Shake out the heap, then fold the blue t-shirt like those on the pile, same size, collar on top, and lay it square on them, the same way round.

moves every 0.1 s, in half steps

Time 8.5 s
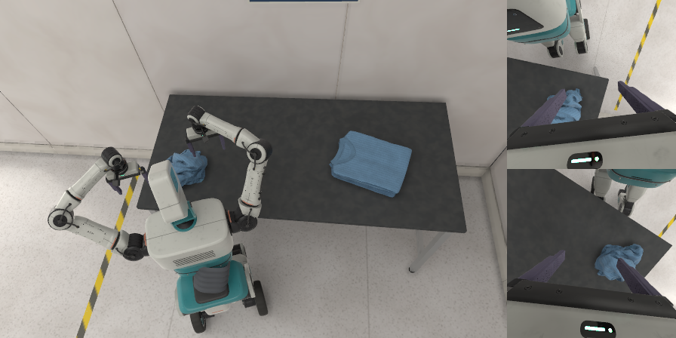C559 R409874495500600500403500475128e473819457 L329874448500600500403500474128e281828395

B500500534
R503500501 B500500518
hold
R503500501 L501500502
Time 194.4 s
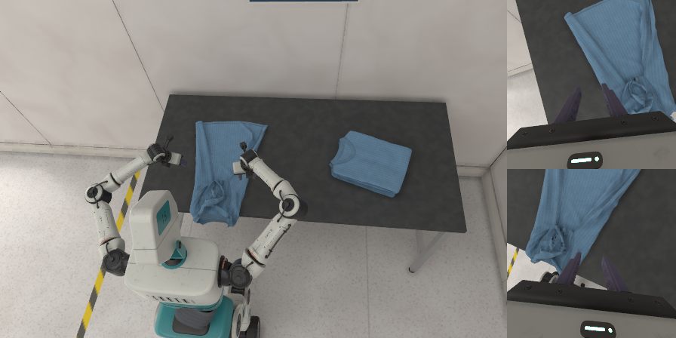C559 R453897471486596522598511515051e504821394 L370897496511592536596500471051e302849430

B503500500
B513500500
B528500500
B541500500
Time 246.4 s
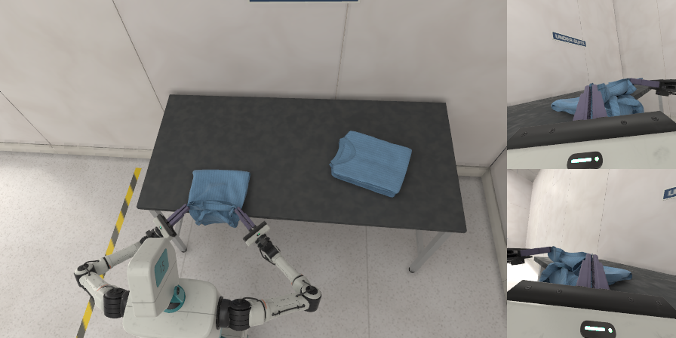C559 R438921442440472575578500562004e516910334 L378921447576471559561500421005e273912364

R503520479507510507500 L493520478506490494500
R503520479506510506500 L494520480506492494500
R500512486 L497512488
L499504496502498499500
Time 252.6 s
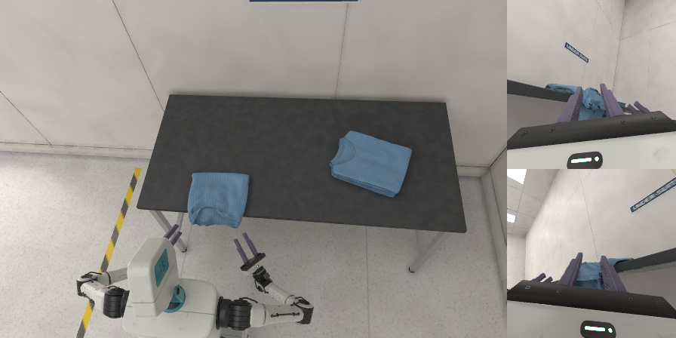C559 R441936413460444573570533564044e508925324 L365935425568451555544466417043e273919355

R499508484487492523503 L490506492476512485503
R497508485486492522500 L492506491476514485500
R499506484486494522500 L490506492477514487500
R500506486487494523500 L491504494477512487500
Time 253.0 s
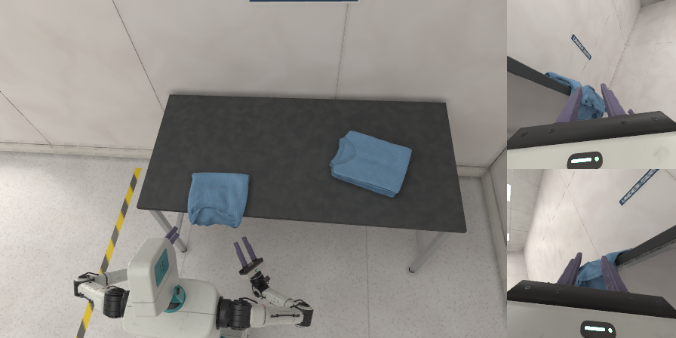C559 R440938409466446577559551562047e508926321 L363937423568454557531447421046e271917354

R498508487485492524503 L494504494476512485504
R497506488484492523500 L494506494477514484500
R499506488486494522500 L492504496478514486500
R499506488487494523500 L492504496477512487500
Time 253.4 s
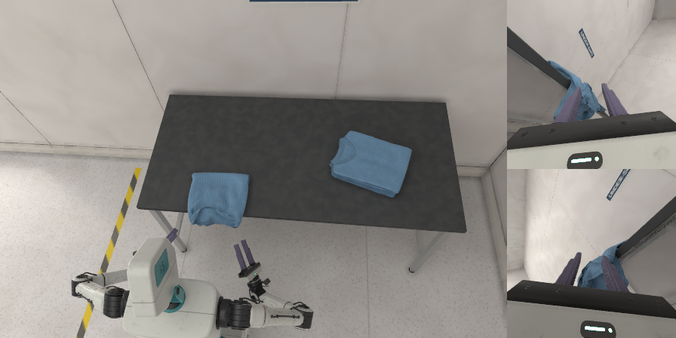C559 R440939406471449581545568558050e508926319 L361938422569457558516430430050e270915353

R498506489487492523504 L494504494476512485503
R497506492486492522500 L494504494476514485500
R497506492484492523500 L495504496477514487500
R497504492484492523500 L496502498477512487500
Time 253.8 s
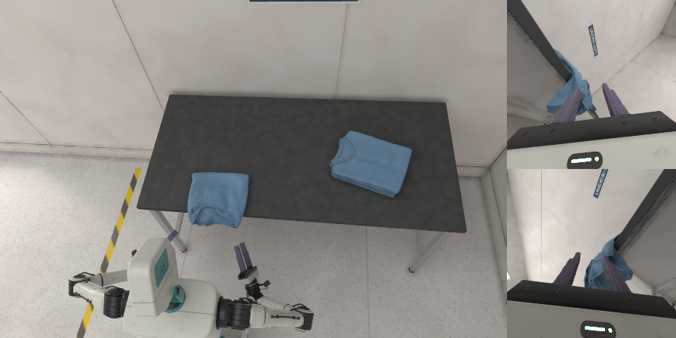C559 R439940404474454585528581552054e508926317 L360939421570460559501417444053e268913353

R497504495486492522503 L496502498477512487503
R497506495487494523500 L496504498477514487500
R495506496487494523500 L498504497476514485500
R496504498484492523500 L499502498476512485500
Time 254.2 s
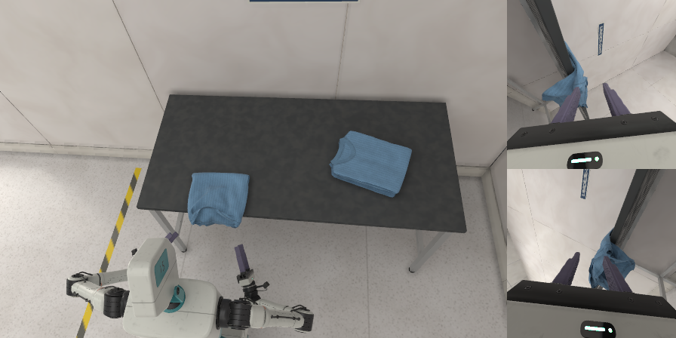C559 R439941403477459589510589544057e508926316 L359939420572463559486409461056e266910353

R496504498484492523503 L499502498477512487504
R494504499487492523500 L499502498477514487500
R496502501487494521500 L500500500478512486500
R498500501492496513500 L500500500487506492500
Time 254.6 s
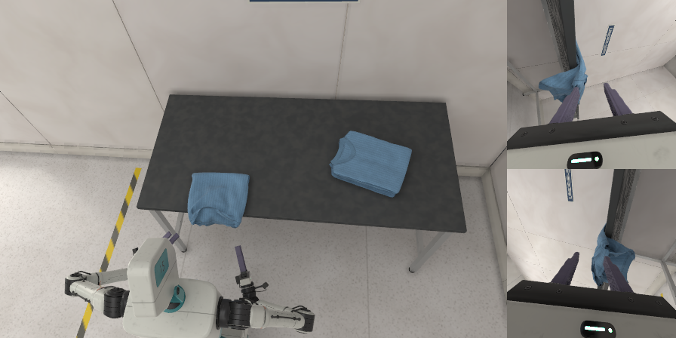C559 R438942403479466591493594534060e509925315 L359939420574466558473406478060e266908353

R500500500 L500500500496502498500
L500500500
hold
L500502500
R500508500e502506506 L500508500e499506503
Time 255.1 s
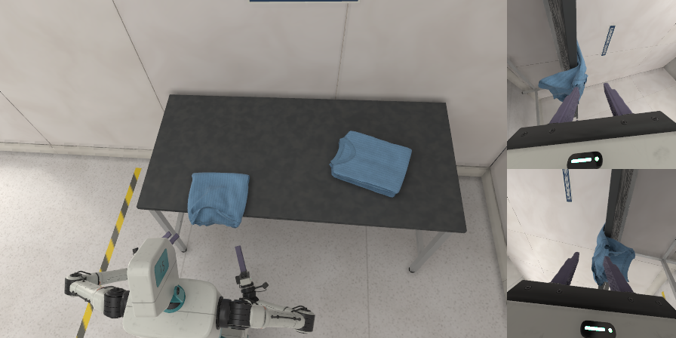C559 R438942403479466591492594533060e509925315 L359940420574466558473406479060e266908353

R500522500e502520506 L500522500e499520503
R500536500e501534502 L500536500e500534500
R500546500e497542499 L500546500e503544501
R498550501e496544501 L500548500e504546502
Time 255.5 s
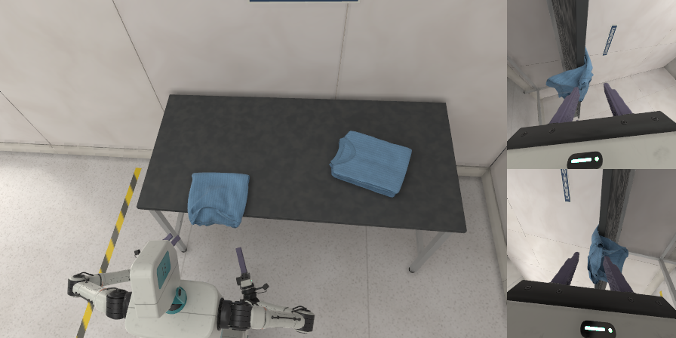C559 R438950403479466591492594534060e509931316 L359947420574466558473406479060e266915354

R498546501e497542499 L500546500e503542501
R500538500e500538500 L500538500e500538500
R500538500e502538499 L500536500e499538498
R500540500e500538500 L500540500e500538500
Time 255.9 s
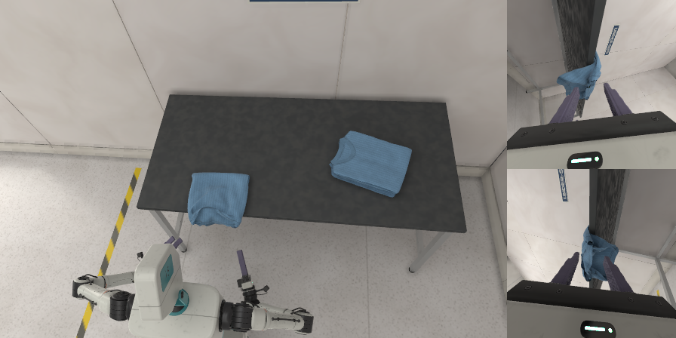C559 R438959403479465591492594534060e509941316 L359956420574466558473406479060e266924354

R500536500e502536499 L500538500e500536500
R500534500e503536501 L500534500e498536501
R500536500e503538501 L500536500e497536499
R500530500e504536499 L500530500e496534498
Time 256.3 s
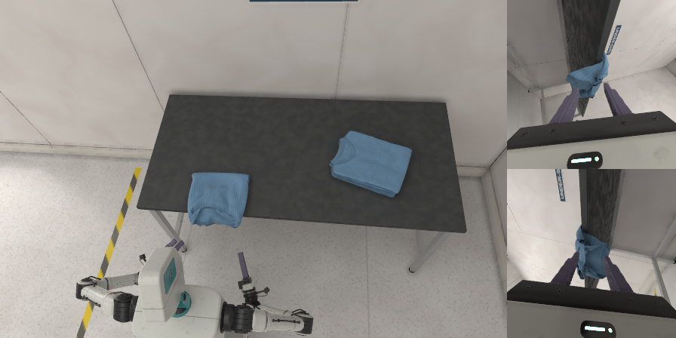C559 R438968403479466591492594533060e509949316 L359965420574466558473406479060e266933354

R500516500e504522499 L500516500e495520496
hold
hold
hold
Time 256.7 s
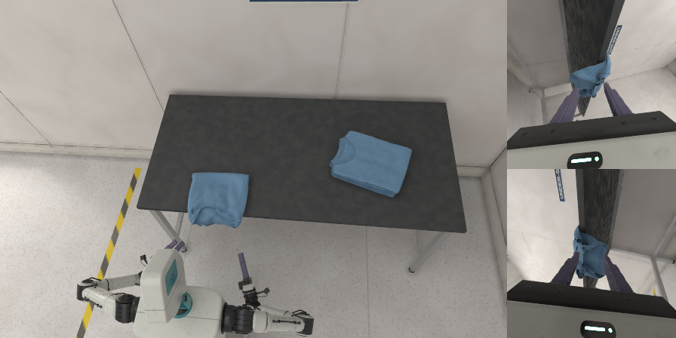C559 R438969403479466591492594534060e510952316 L359967420574466558473406479060e265935353

hold
R501500502500502500510 L499500503503500501510
R507498514508510502500 L501496512511494502500
R513494527517518503520 L502492521519490504520
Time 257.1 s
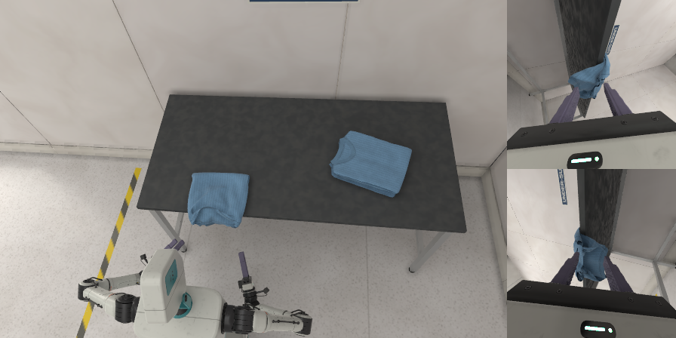C559 R439969405484461591493592538070e508954317 L359966422572463558475407472060e266936354

R515490533519520504500 L504490524522488504500
R513486534519522504510 L503488527524488503529
R514484536519522504500 L504486528525488505500
R514484536518522502510 L506484527525486505510
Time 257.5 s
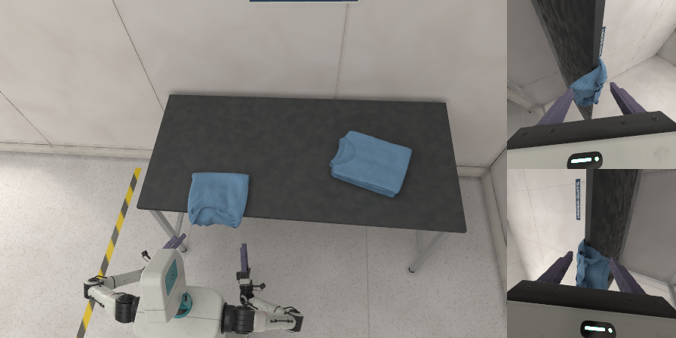C559 R442966413499447585498585553099e498962321 L360963428569455557482413453099e270941357

R513484537518522502500 L506482527525486505500
R513482537519522504510 L506482530522488504510
R513480537518522505500 L507480532522488504500
R510478537518522505506 L508480531524488503506
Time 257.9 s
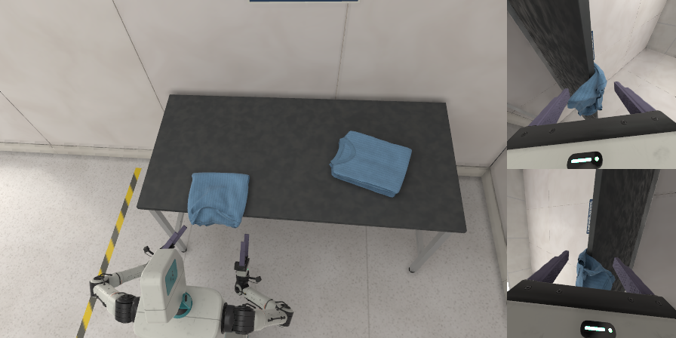C559 R445962422515435575506576564116e487968328 L362959434565447554490423437116e275945360

R510472541519518507500 L509476532523492502500
R511468545519514511506 L514472536519498499506
R510462548521514513500 L520470537518500498500
R509458549521514513506 L523468538519500497506
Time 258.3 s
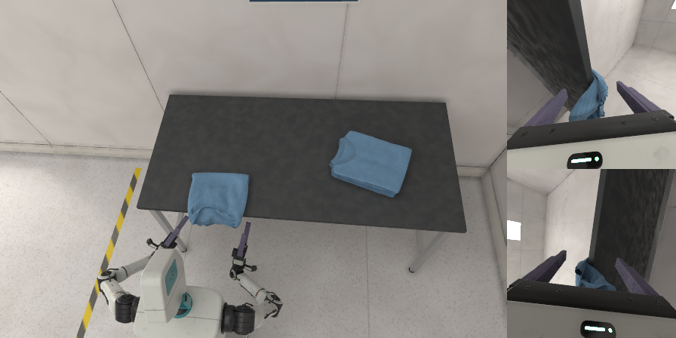C559 R447954432528426561509565575128e475971339 L365953442563438546491434425128e282948366

R508460541519512514500 L525468531518500498500
R504466531518512512500 L529472522516500499500
R493474522511508509500 L536478514512498499500
R478482517502504506500 L543482510
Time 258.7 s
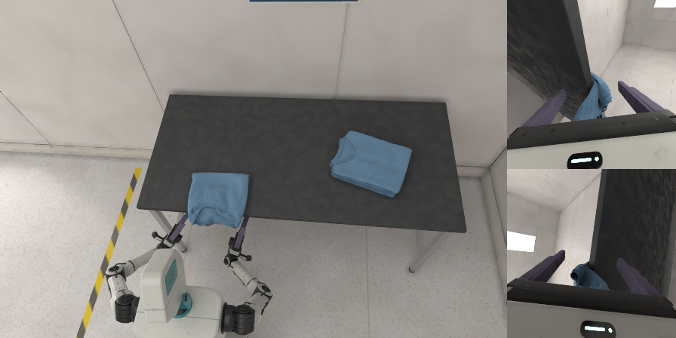C559 R446947438538422550510557582128e464969350 L373947447562433540490443418128e290950372

R462486515499504506500 L554486505
R446486517501504504500 L563488501
R431490515501504504500 L571490498
R428494512499502506500 L572492496
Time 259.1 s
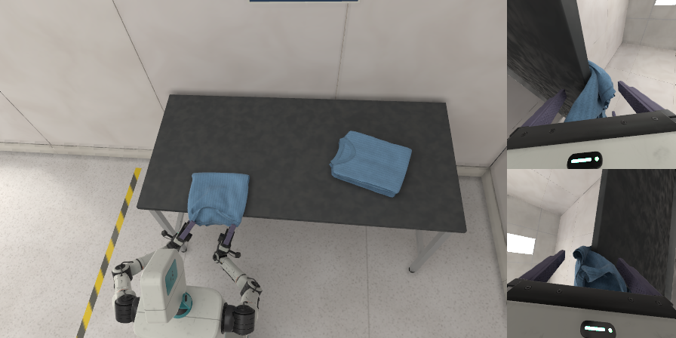C559 R433944442543424548510557581128e451967355 L387944447562433540490443418128e297952375

R454496507 L545496496
hold
hold
L500502500
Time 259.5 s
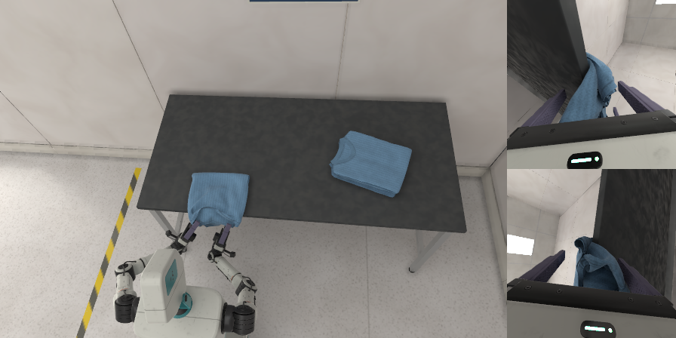C559 R430944442543424549509558581128e446966357 L391944447562433540491443419128e300953376

hold
hold
R501502502
hold
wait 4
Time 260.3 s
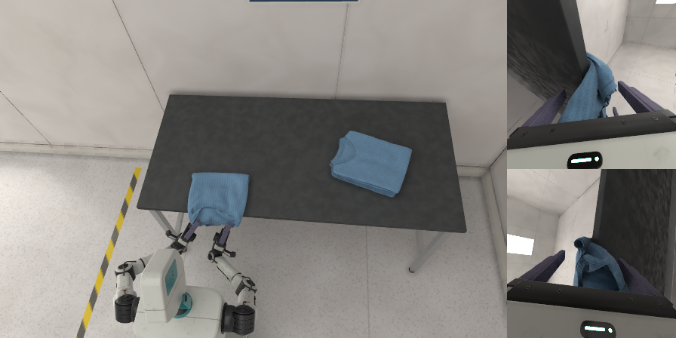C559 R430944442543424549509558581128e446966357 L391944447562433540491443419128e300953376

R498502487496502501489 L502502484494496494488
R497504473491502501477 L503504472489492491477
R497504471488500501500 L502504470488492489500
R497502473488498501469 L498502475488492489469
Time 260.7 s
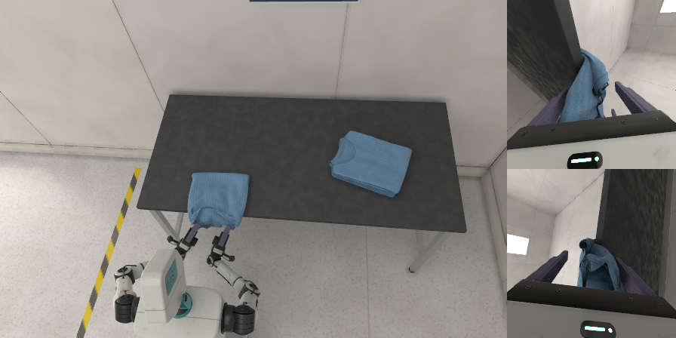C559 R429945438544428553509563577104e450969352 L392945442557432547491438422105e298956372

R496500476488500501500 L496498476487494494500
R497498478487500502489 L497496478486498500489
R498494482485500503500 L498492482484500501500
R498490487484500501490 L499490488484500501490
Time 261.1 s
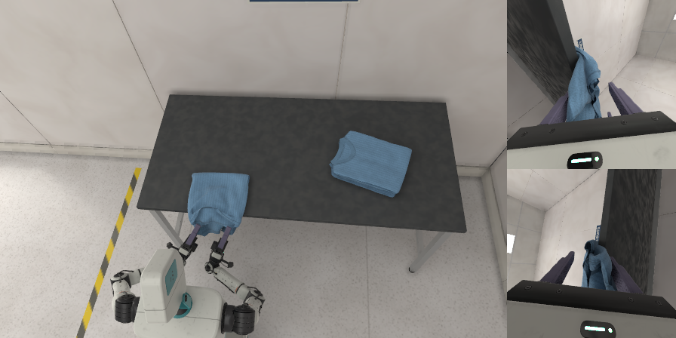C559 R429944433545435561508571570083e455973345 L391944437554437556492429430083e293957366

R499490496484500501500 L499490496484500501500
R501490502484500501489 L501492502482500502489
R501490504484500501500 L501490504482500502500
R502490506485500503500 L502490506485502503500
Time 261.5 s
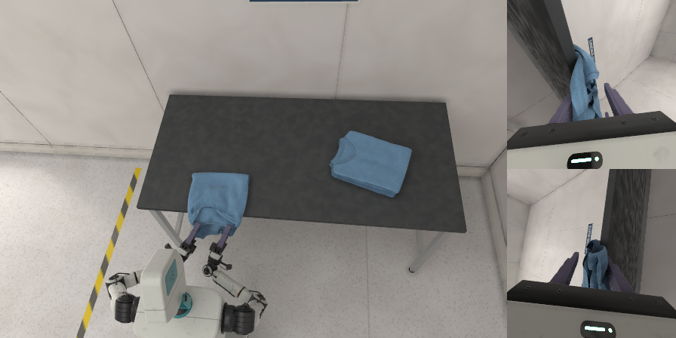C559 R429942433546444569507580560062e457974341 L391942437555446564493420440062e289956363

R501494504491500501500 L501494504491502501500
L498498501497500499500
L500500500
hold
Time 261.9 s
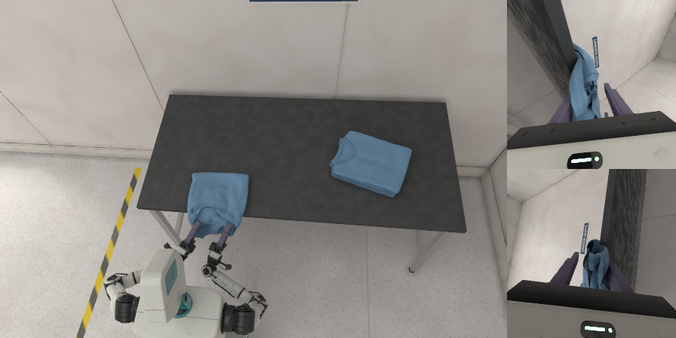C559 R429941434546447571507582557062e458974340 L391941438555449566493418443062e288956363

hold
hold
R500498500
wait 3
R503474501504500499508e507494514 L497476502506500501507
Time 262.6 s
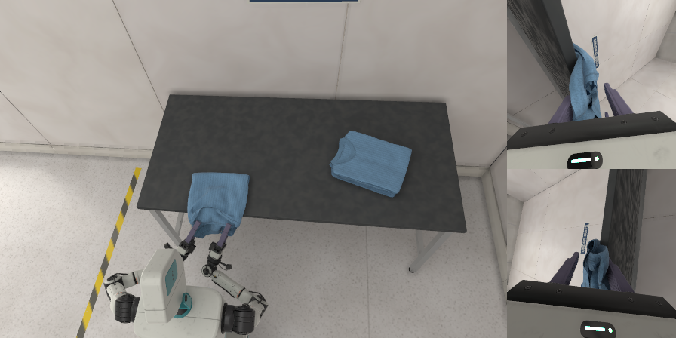C559 R429941434546447571507582557062e458974340 L391941438555449566493418443062e288956363

R507452503509500499509 L493454504509500499509
R509454506496500501500 L491452508496500501500
R508464509478502503503 L492462510479500502505
R507472507472500504500 L497470509472500502500e477484494
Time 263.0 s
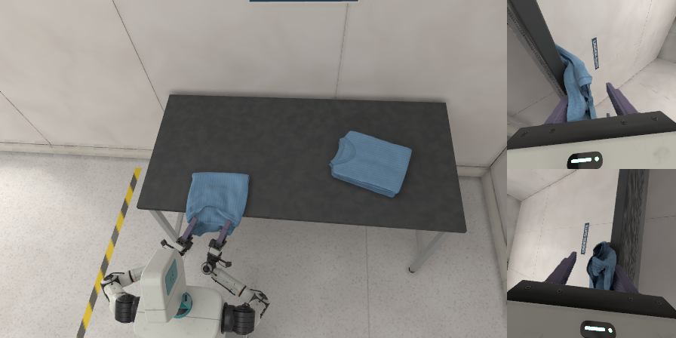C559 R430931435547451573507585553073e459974342 L390931440555452568493416447073e284953363

R506478508472500504500 L498476511471500503500
R505482511471500503500 L499480513472500504500
R503484515471500503500 L499484513472500504500
R504486517471500503500 L499488517469500504500
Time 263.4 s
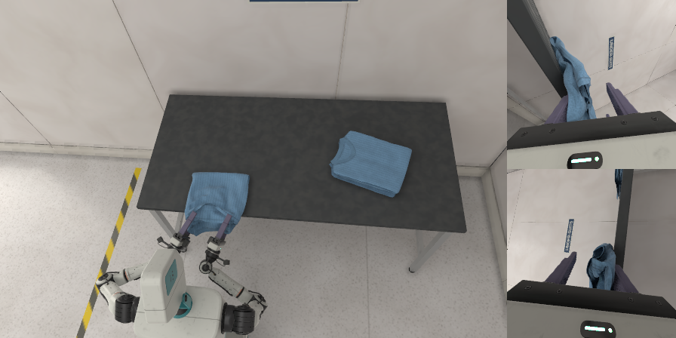C559 R431927437548470583504595532073e456974341 L389927442556470577496406467073e281949364

R504488517472500504500 L501492519469500504500
R503494519472500504500 L502496521471500503500
R502496521473500503500 L502498521471500503500
R502498513484500501500 L502500513482500502500
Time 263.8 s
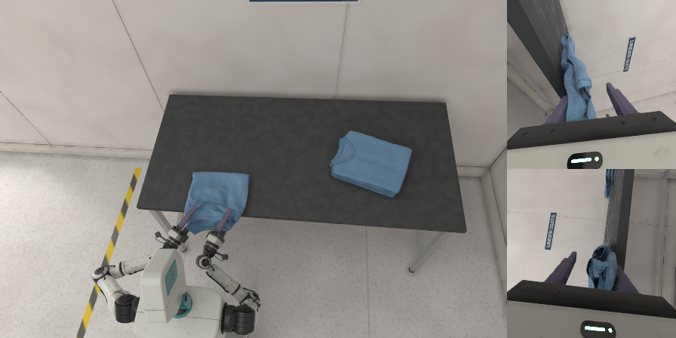C559 R432925442548490587501599511073e449973344 L390925447557490582498401489073e279940371

L502502503494500502500
hold
hold
hold
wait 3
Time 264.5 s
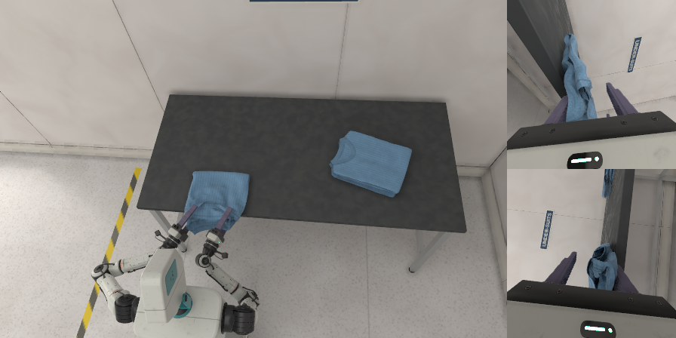C559 R432925442548492587501600508073e448973344 L390925447557492582499400491073e279939372

R501500504488500501497 L499500506488502501500
R502500511475500502496 L499500510475504502496
R501500512472500504500 L501500512472506504500
R499502510472500504500 L501502512472506504494
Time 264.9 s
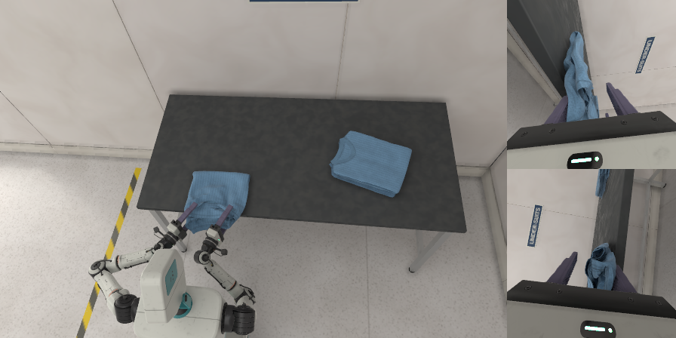C559 R432926444548506587499600494069e442971348 L390925449559505580500400506073e278931375

R501500509473500503500 L499500510472506502500
R502500511473500503496e468474535 L499500510472506502500
R502500511472500504500 L499502510471506503500
R500500507473500503500 L500500507473506503500
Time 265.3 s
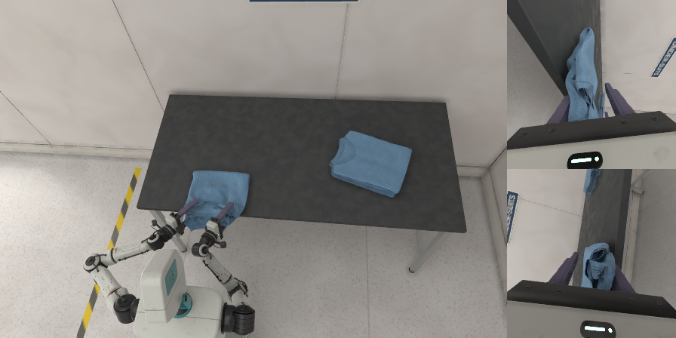C559 R433926446548526584497596473065e435966355 L390925451563523575503404527067e276921379

R498500504484500501500 L498500504484504501500
hold
L500502500498500501500
hold
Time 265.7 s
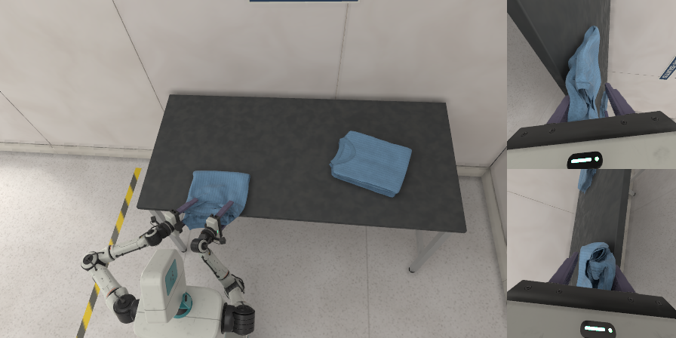C559 R432926447548532582496594466065e432963358 L390926452564529572504406534067e276917380

hold
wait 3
R502500499500500500460 L500500500500500500460
R502500499500500500460 L500500500500500500460
R501500502500500500460 L500500500500500500460
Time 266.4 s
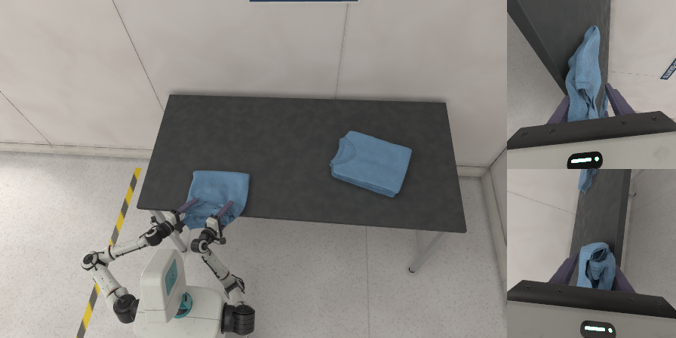C559 R433926446548532582496594466065e432963358 L390926452564529572504406534062e276917380

L500500500500500500460
R500500500500500500460 L500500500500500500460
R500500500500500500490
R500500500500500500490
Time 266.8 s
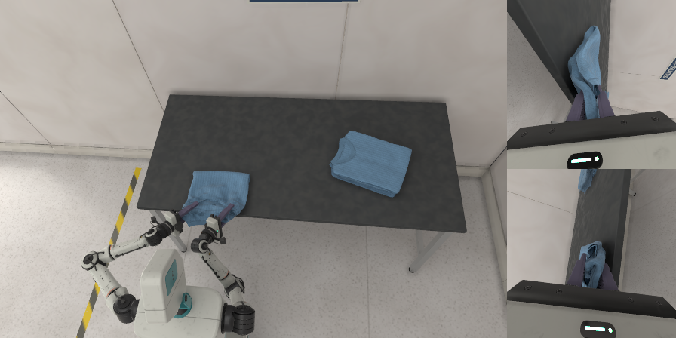C559 R433926447548532582496594466025e432963358 L390926452564529572504406534011e276917380

R500500500500500500490
R500500500500500500490
R500500500500500500490
R500500500500500500490
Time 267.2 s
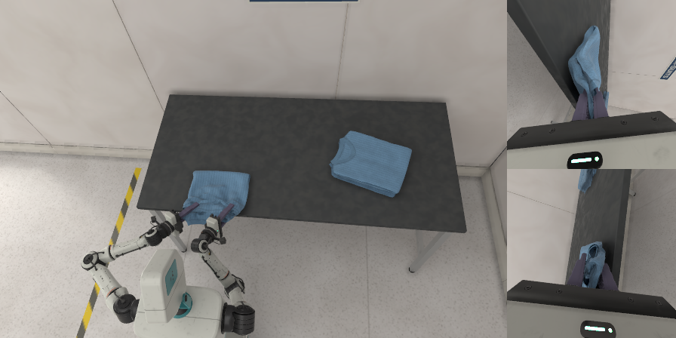C559 R433926447548532582496594466015e432963358 L390926452564529572504406534008e276917380

R500500500500500500492
R500500500500500500492
R500500500500500500490
R500500500500500500490
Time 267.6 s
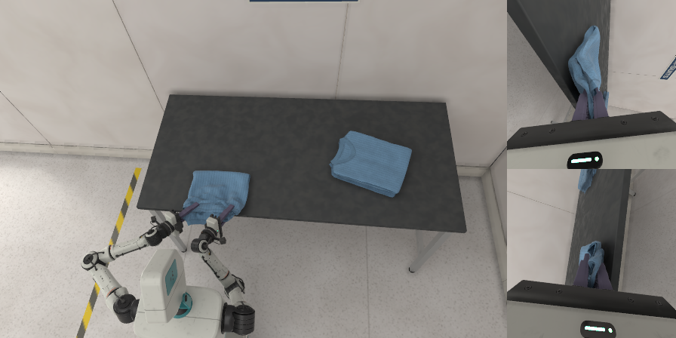C559 R433926447548532582496594466010e432963358 L390926452564529572504406534008e276917380

R500500500500500500495
R500500500500500500495
hold
hold
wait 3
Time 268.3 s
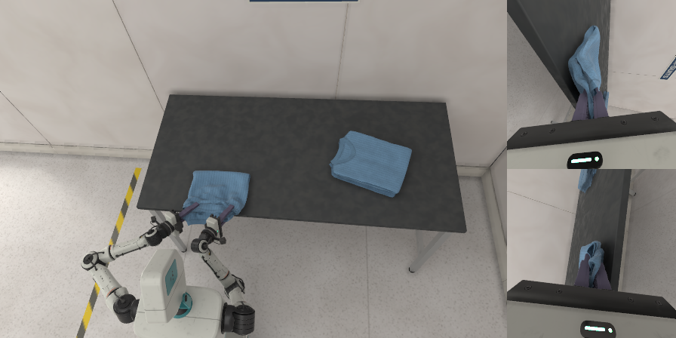C559 R433926447548532582496594466009e432963358 L390926452564529572504406534008e276917380

R503480512494496502500 L503478508496496501500
R505458526488492501500e501458552 L506458516488492501500
R506452530487490502500e519444569 L507452517487490502500
R508454531487490502500e530440567 L507452517487490502500
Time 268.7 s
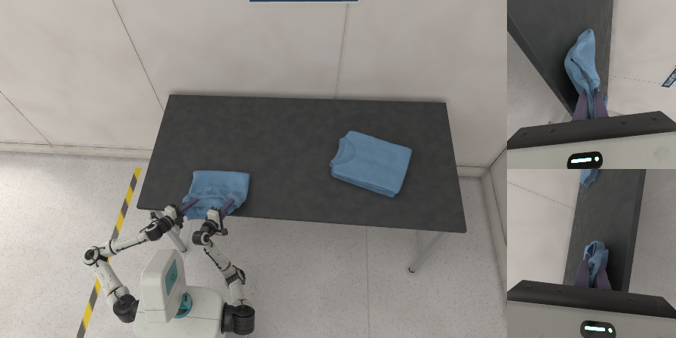C559 R434917452543539582498591458009e433956367 L391917455559535573502409542008e280912384

R508452531487490502500e516440557 L506452516486492500500
R506454527488492501500 L504456514487492502500
R501472516493494500500 L503474508491494501500
L502490503497498499500
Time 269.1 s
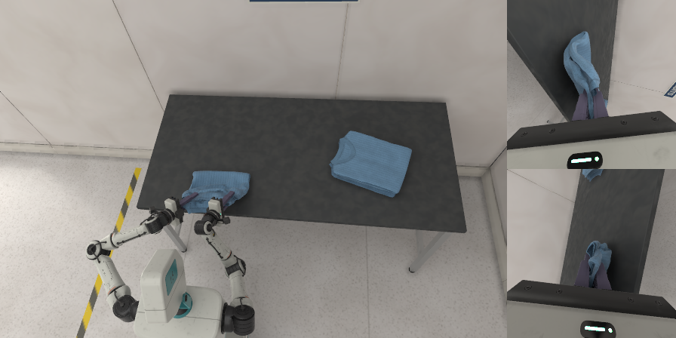C559 R435910457538545581499587451009e435945376 L392910457555541572501413549008e285905389

R500500500500500500500
Le496492498
hold
hold
